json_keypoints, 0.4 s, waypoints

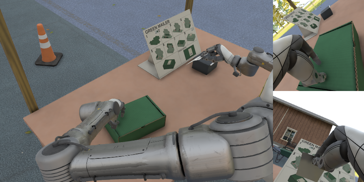R 572 -450 197, 81 28 -52, 54 -2 84, 0, tips 18 45 133, 18 57 135, 7 49 68, -11 46 60. L 614 103 98, 7 -22 -97, -30 93 -24, 12, tips 15 -30 134, 17 -70 136, 7 -47 81, -11 -43 72. Base. Camera 24 559 938, 54 -51 -67, -69 -73 0
{"right": {"points": [474.7, -484.5, 259.3, 566.1, -450.2, 188.8, 577.0, -450.6, 205.6], "thumb": [17.7, 44.9, 133.3], "index": [18.2, 56.8, 135.0], "middle": [6.8, 48.7, 67.9], "ring": [-11.2, 46.4, 59.9]}, "left": {"points": [605.6, 129.7, 214.9, 609.7, 117.8, 94.5, 619.2, 88.1, 102.1], "thumb": [15.2, -30.4, 134.2], "index": [16.5, -70.1, 135.5], "middle": [6.6, -47.3, 80.6], "ring": [-10.7, -43.4, 71.6]}, "base": [0.0, 0.0, 0.000]}

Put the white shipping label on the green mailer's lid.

{"right": {"points": [477.0, -395.0, 259.1, 569.1, -363.2, 188.4, 580.0, -363.9, 205.1], "thumb": [18.2, 52.3, 130.3], "index": [19.5, 47.3, 131.1], "middle": [6.7, 48.1, 68.2], "ring": [-11.2, 45.3, 61.0]}, "left": {"points": [604.1, 129.3, 206.2, 606.4, 122.6, 84.5, 619.1, 82.7, 94.6], "thumb": [13.3, -20.1, 135.8], "index": [16.2, -70.7, 135.6], "middle": [7.1, -47.2, 80.2], "ring": [-10.7, -43.3, 71.8]}, "base": [-0.1, -0.3, -0.001]}
